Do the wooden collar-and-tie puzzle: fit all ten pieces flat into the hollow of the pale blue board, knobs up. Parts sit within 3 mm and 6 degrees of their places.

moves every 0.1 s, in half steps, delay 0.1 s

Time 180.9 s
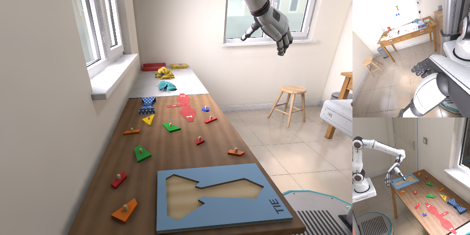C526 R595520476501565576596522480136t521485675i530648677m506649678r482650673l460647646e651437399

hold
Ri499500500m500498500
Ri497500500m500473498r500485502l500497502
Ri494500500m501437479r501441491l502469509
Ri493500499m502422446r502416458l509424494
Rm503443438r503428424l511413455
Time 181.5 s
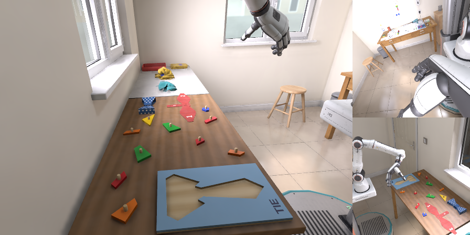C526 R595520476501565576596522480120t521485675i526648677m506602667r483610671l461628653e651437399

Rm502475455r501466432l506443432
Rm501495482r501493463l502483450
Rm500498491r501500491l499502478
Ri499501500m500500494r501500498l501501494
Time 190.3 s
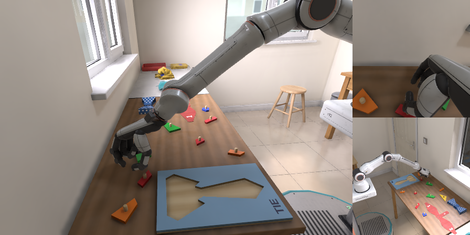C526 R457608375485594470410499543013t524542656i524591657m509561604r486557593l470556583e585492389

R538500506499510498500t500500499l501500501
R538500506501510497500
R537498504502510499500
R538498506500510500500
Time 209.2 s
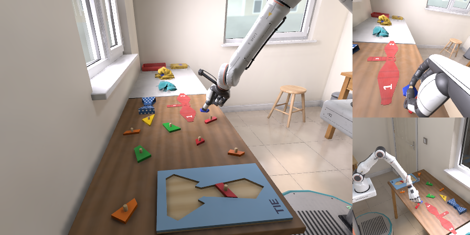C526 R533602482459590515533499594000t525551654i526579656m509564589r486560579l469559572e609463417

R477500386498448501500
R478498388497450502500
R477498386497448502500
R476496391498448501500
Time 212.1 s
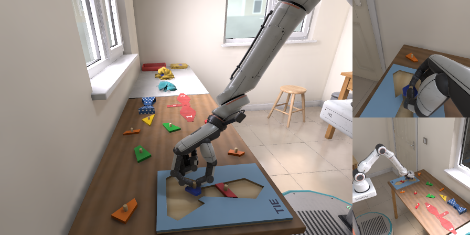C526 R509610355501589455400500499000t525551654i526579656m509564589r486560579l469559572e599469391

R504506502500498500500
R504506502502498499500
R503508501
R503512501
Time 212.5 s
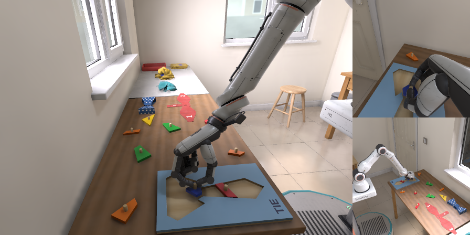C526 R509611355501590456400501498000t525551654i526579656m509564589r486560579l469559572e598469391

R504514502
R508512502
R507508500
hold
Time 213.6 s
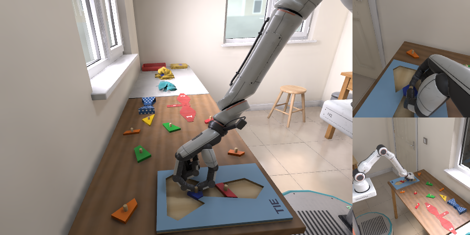C526 R510615355502590456400501498000t525551654i526579656m509564589r486560579l469559572e597471391

hold
hold
Rt500503499i500497499
R501500502t500500501i500499500
Rt500499500i500501500
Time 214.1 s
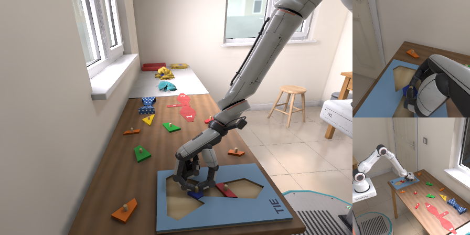C526 R510615356502590456400501498000t524551654i526579656m509564589r486560579l469559572e597471391

Rt500498500i500502500
Rt500498499i500503499
R502496499t500497499
R502484499t500492500i499510500m500498506r500500504l501498505
R501468502i498510500m500497510r500498505l500498504
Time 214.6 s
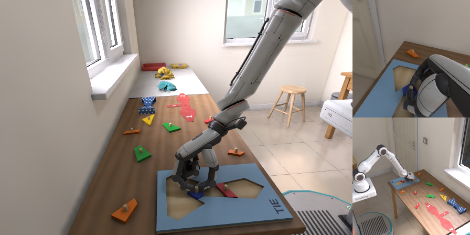C526 R510615356502590456400501498004t524548654i526582656m509564589r486560579l469559572e597471391

R504450511500508500500t500496501m500497511r500498510l501497508
R508442521500516500500i499503500m499500509l500499504
R510456529500526500500m499501506
R512478537500534500500m500501504r500500503l501500502
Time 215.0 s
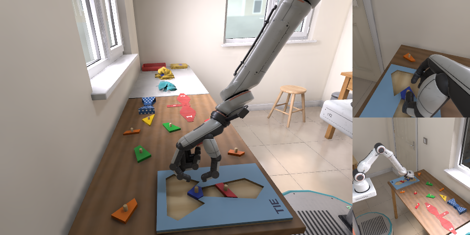C526 R511606358498590456400500504014t524541655i524592656m509561601r486558589l469556579e603464391

R513494539500534500500r500500503l501500502
R513498539502534499500m500500502r500500503l501500502
R512500537502534499500l500500503
R514500536502534499500r500499502
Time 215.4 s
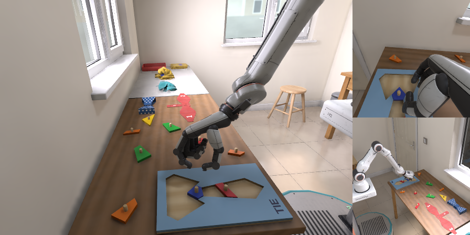C526 R512602366487590457405500530014t524542655i524592656m509562605r486558592l470556581e608459391

R512500537502536499500
R513502539503536501500l501499501
R514502540503536501500
R514500543502540499500
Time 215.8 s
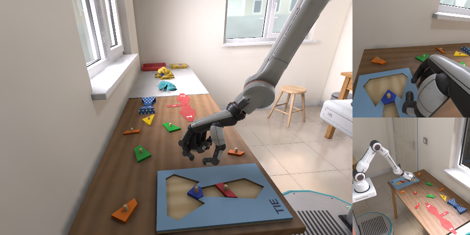C526 R514602374476590462416500554014t524542655i524592656m509562605r486557594l470556584e610457389

R515500545502542499500
R516502546502544499500
R516502551502548499500
R515500554503550498500
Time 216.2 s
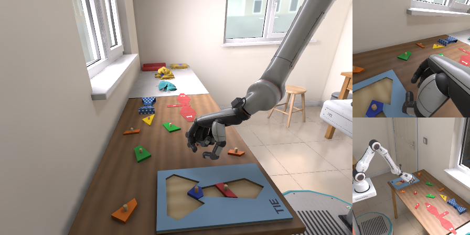C526 R516602384466590471436501577014t524542655i524592656m509562605r486557594l470555584e612456387

R516502555503552498500
R517502557503556498500
R519502561503560498500
R517500562502560499500
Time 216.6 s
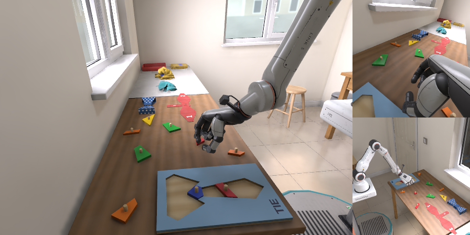C526 R519602397458590487471501596014t524542655i524592656m509562605r486557594l470555584e611457384

R518502563502560499500
R517502564501560497500
R515502561501560497500
R514502559502558496500
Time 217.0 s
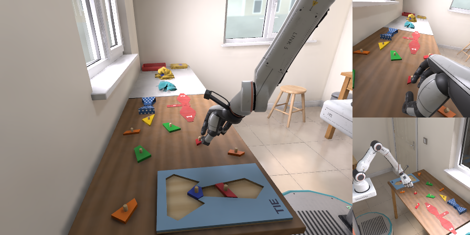C526 R522602412457590506516501599014t524542655i524592656m509562605r486557594l470555584e606461384

R513510550502548496500
R510518541502538499500
R507526524502522499500
R503526510500508500500
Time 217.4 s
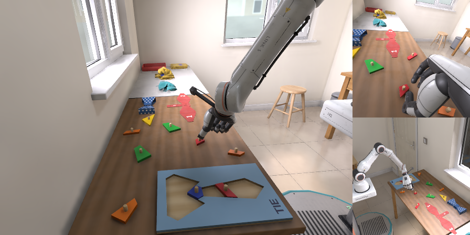C526 R525605424463590521550500586014t524542655i524592656m509562605r486557594l470555584e600468386

R502516503
hold
hold
hold
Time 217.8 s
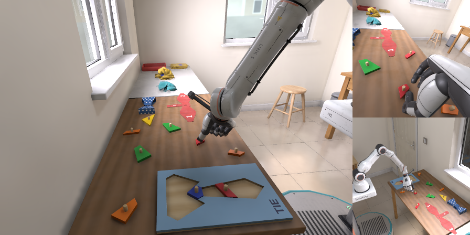C526 R525609425464590523554500584014t524542655i524592656m509562605r486557594l470555584e597471386

R497504506
R492510514
R486522520
R483528522t500503500i500498500
R486526515t500505500i500495501
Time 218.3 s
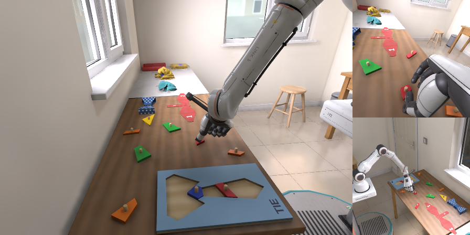C526 R523611427464591523554500584014t524542655i524592656m509562605r486557594l470555584e595473388

R493518508i501495500
R498508504t500503500i501495500
Rt500502500i501494500
hold
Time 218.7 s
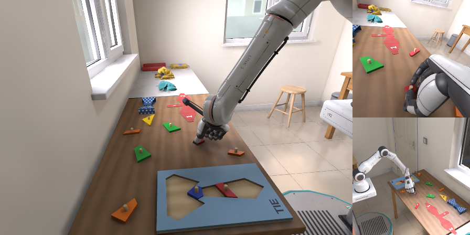C526 R521616430464591523553500585007t524546655i525588657m509562605r486557594l470555584e592478389

R503498501t500502500i500495500
Rt500503500i500494500
Rt500503500i501494500
R503492501t500504500i501494500
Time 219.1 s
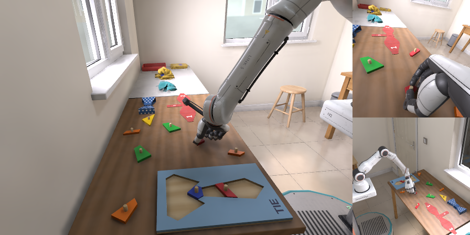C526 R521616430464590523553500585002t524549655i526582657m509562605r486557594l470555584e593478389

R502482499t500500499i500498499
R500472500t500503498i500497497m500500498r500501498l500501499
R501464502t501506497i501495496m500499495r500500496l501500496
R501468502t501507497i501494497r500500496l501501496
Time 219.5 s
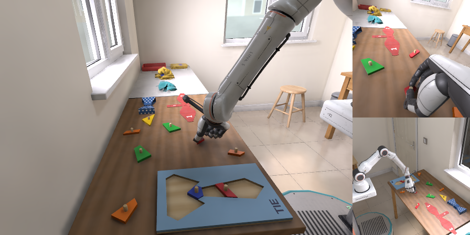C526 R521613429464590523553500585000t524549655i526579657m509562605r486557594l470555584e594475389

R503480501t501507497i501493497m500500495r500500496l501501496
R503490501t501507497m500500495r500500496l501501496
Rt501505498i501496498r500500496
Rt500503499i500498499m500500496r500501496l500501497
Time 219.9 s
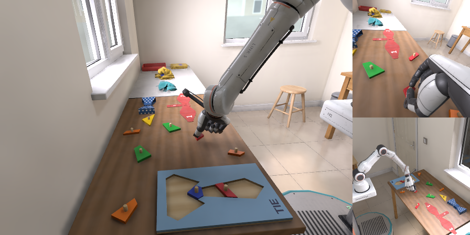C526 R521608430464590522553500585000t524551654i526577657m509561599r486557589l471557579e596472389

R500498500m500501496r499501496l500501497
R500496500l499501498
R501488497500498500500m500501498r499502498
R502478492500496500500
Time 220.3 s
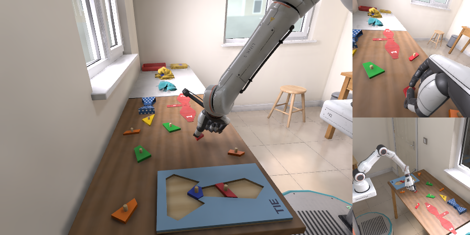C526 R521608430464590523553500585000t524551655i526578657m509562593r486557584l470558575e596472389

R503474473500486500500
R503478450500472500500
R502486425502460499500
R502494408501452497500t501504498i501497498
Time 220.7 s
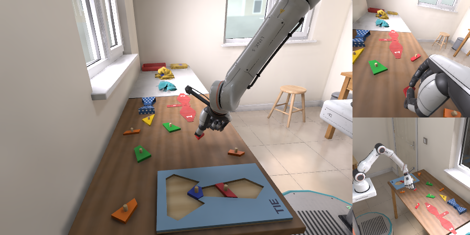C526 R521603423462591518543500590000t524551655i526578657m509562593r486559583l469558575e600467386

R502498397499446498500i501496498m500501499r500501499l501501499
R503498394497444499500t501505498m500501498r500502497
R504498391499442498500t501506498i501495498m500501497l500501498
R503498390499440498500t501507497
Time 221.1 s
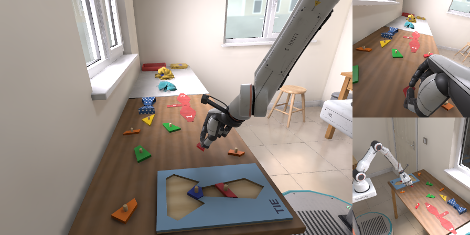C526 R521603401459591503506499600000t525551655i526578657m509563592r486560582l469559574e607461379

R501498391497442499500i501494497r500501498
R501498391499442498500t501507497i501493497m500500499l500500499
R501498398499444498500
R501500407497450499500
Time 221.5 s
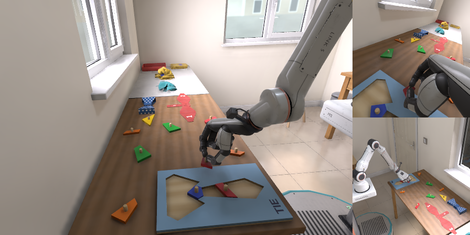C526 R521603376463592487463499593000t525551655i526578657m509564590r486561580l469559573e612458373

R501508426497460499500
R499516447497470499500
R500522472497484499500
R500522493
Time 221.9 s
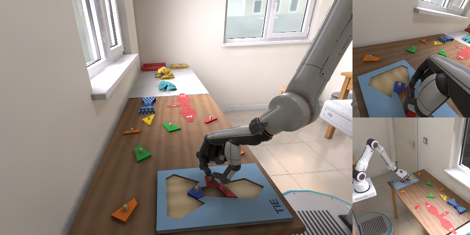C526 R522605358471593476436499577000t525551655i526577657m509564589r486561579l468559572e613458371

R500514500i501494497
Rt501505498i500496498
Rt501504498i500497498m500500502r500499501l501500501
Rm500500503r500499502l501499502
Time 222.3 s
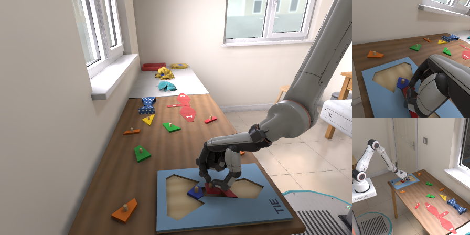C526 R522609356471592475434500575000t525551655i526578657m509564589r486561579l468559572e611460370

Rm500499503r500499503l501499503
R501500502m500499502
R501504502497500499500
R501510502
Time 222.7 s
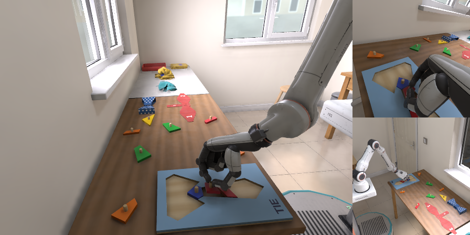C526 R522609356471592475434500575000t525551655i526578657m509563592r486560582l469558575e611460370

R501512502
R497512502
R492508502
R491506501
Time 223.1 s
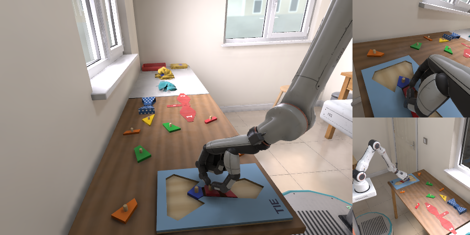C526 R521612356471592474434501575000t525551655i526578657m509562592r486560583l469558575e609462369

R491502501
hold
hold
hold
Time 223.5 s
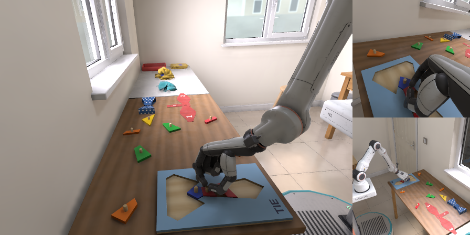C526 R519613356472592474434501575000t525551655i526578657m509562592r486560583l469558575e607464369

hold
R501500502t500503499i500497499m500500501
Rt500501500i500499500
R503500501t500499500i500501500m500500499
Rt500498500i500502500m500500499
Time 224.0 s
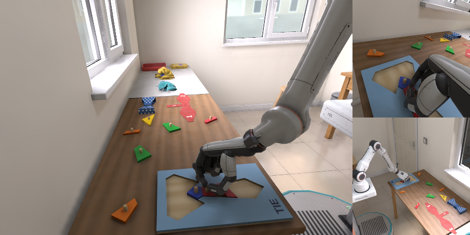C526 R519613356471592474434501575000t525551655i526578657m509562593r486560583l469558575e607464369

Rt500497500i500503500
R501496502t500496500i499506500m500500503r500499502l500499502
R501486502t500491500i499511499m500499507r500497505
R502472503t500491500i499511499m500500509r500497505l500499502
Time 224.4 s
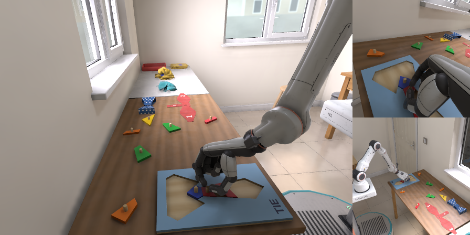C526 R519613356471592474434501575002t525549655i526581657m509562592r486560583l469558576e607464369

R509458511t500495500m500500503r500498505l501500502
R517452525500496500500i499503500m499500506r500498504l501500502
R532462546500490500500m499500505r500500503l501500502
R544480563500486500500r500500503l500500502
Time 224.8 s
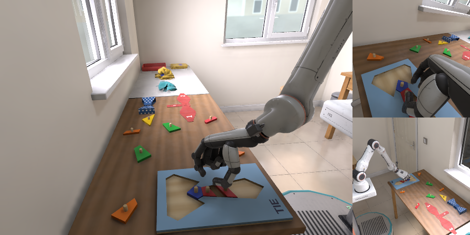C526 R521605359472592474434501575015t525541655i525592656m509562600r486557589l469557578e612458372

R550492573498484501500l500500502
R550496570498484501500r500500503l500500502
R552498569500484500500m500500501l500500502
R550500570501484502500l500500502
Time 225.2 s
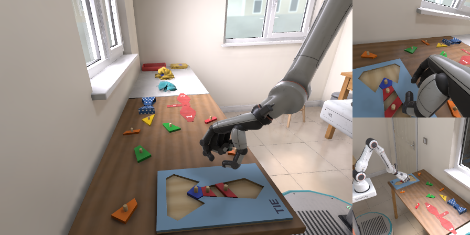C526 R531603373474592470425501567014t525541655i524592657m509561604r486557593l469557581e618452383

R551500572498484501500r500501500
R551498572498482501500l501499502
R553498575500482500500
R553500575500482500500
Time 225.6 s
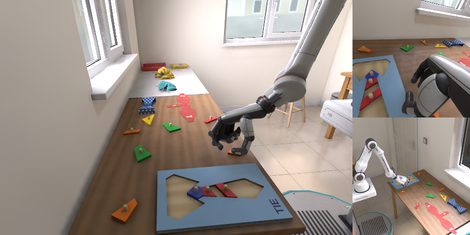C526 R542603389478592467418500557014t525541655i524592657m509561605r486557594l469557583e622449394

R555500574500482500500
R555502574500482500500
R547508565500486500500
R535516549500490500500
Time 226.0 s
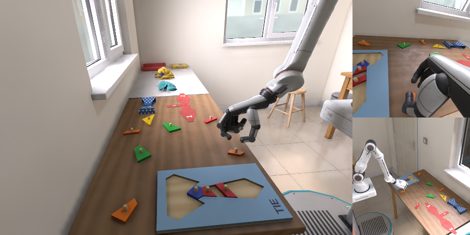C526 R554603405482592464411500545014t525541655i524592657m509561605r486557594l470556584e626448408

R520522526500494500500
R507522508
R502514499
R500504500
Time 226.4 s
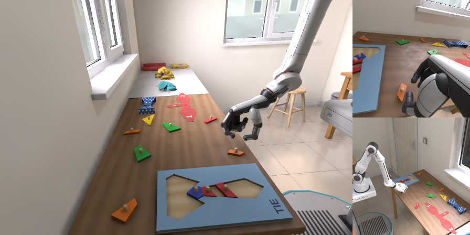C526 R559607412483591463408500540014t525541655i524592657m509561605r486557594l470556584e624451416

hold
hold
R496504493
R491514484500498500500
R485526479
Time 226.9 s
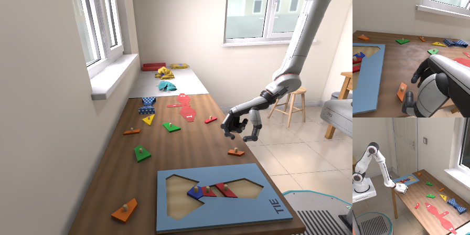C526 R558608412484591463409500541014t525541655i524592657m509561605r486557594l470556584e623451416

R484532477t500503500i501497500
R489528481t500505500i501495500
R495520487
Ri500495500
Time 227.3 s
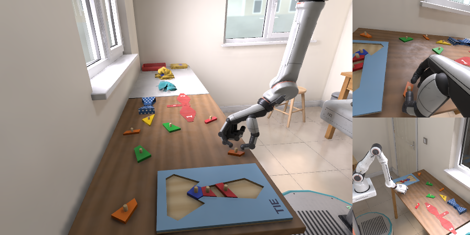C526 R555615407484592463408500540011t525544655i525590657m509561605r486557594l470556584e615456415

Rt500502500i500495500
Ri500495500
Rt500503500i501495500
Rt500503500i501495500
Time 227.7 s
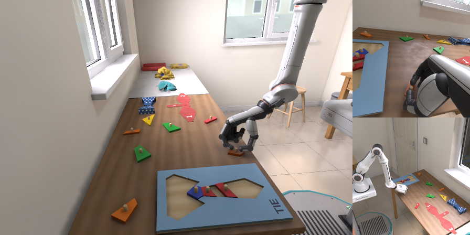C526 R555616406484591463408500540005t525547655i525585657m509561605r486557594l470556584e614458415

Rt500504500i501494500
R500494500t500504500i500494500
R500484500t500499499i500499499
R502472499t500502498i500498498m500501499r500500499
